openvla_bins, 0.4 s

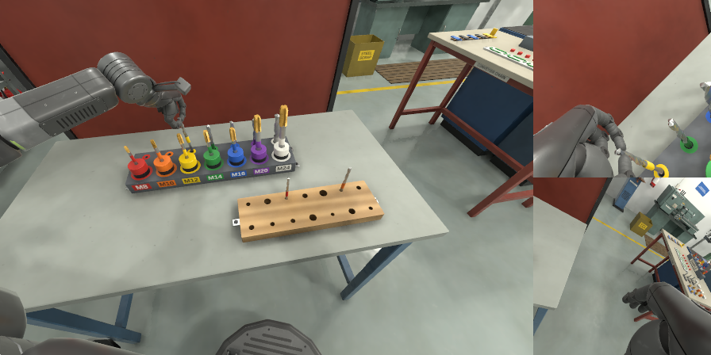R 558 9 218, 1 66 75, 18 -74 65, 96, tips 15 -12 123, 21 106 124, 4 106 125, -13 107 122, -28 104 102. L -256 -160 648, 1 60 80, -3 80 -60, 0, tips 20 -35 106, 20 -55 108, 7 -45 63, -10 -43 56, -22 -41 51. Base. Head 11 46. Camera 528, -1 -66 -75

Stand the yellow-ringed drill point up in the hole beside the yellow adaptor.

128 128 128 128 128 128 255 128 128 128 128 128 128 128 128 128 128 128 128 128 128 128 129 139 139 128 124 129 0 128 128 128 128 128 128 128 128 128 128 128 128 128 128 128 128 128 128 128 128
